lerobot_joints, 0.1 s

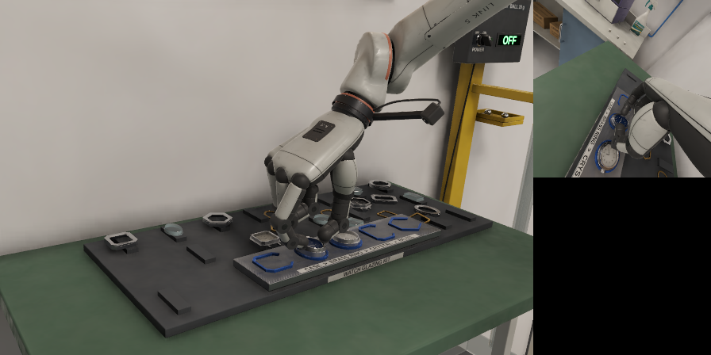R joints -38 36 94 33 58 -120, 453 477 37, 0 0 -100, -35 94 0, 11, tips 24 43 155, 25 88 157, 9 64 89, -15 61 80, -31 60 72. Torso joints 523. Base. Camera -233 758 370, 91 -28 -30, -28 -96 5
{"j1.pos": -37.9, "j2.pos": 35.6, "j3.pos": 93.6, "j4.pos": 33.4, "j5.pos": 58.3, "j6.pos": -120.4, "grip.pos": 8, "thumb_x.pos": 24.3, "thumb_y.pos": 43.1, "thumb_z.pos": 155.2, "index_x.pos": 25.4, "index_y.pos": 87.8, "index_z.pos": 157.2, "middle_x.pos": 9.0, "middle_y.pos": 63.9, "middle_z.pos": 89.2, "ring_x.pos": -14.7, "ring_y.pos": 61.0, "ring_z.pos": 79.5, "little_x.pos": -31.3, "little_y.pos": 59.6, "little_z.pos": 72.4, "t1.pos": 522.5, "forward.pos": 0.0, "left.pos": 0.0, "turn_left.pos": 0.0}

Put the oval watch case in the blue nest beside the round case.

{"j1.pos": -37.8, "j2.pos": 36.1, "j3.pos": 93.7, "j4.pos": 34.0, "j5.pos": 57.7, "j6.pos": -121.0, "grip.pos": 0, "thumb_x.pos": 26.3, "thumb_y.pos": 61.9, "thumb_z.pos": 146.9, "index_x.pos": 28.3, "index_y.pos": 70.2, "index_z.pos": 148.4, "middle_x.pos": 9.0, "middle_y.pos": 63.9, "middle_z.pos": 89.2, "ring_x.pos": -15.0, "ring_y.pos": 61.5, "ring_z.pos": 79.1, "little_x.pos": -30.6, "little_y.pos": 59.5, "little_z.pos": 72.4, "t1.pos": 522.5, "forward.pos": 0.0, "left.pos": 0.0, "turn_left.pos": 0.0}
